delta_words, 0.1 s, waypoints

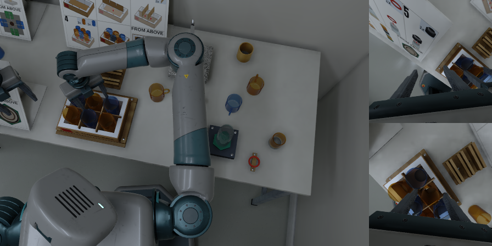R -324 1064 450, 0 100 0, 83 0 56, 82. L -534 963 394, 0 100 0, 83 0 55, 83. Base. Camera 1150, 1 95 32, 100 -1 0

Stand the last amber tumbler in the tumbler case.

R up 35 tipaway 0 L right 0 tipaway 0 B500500500
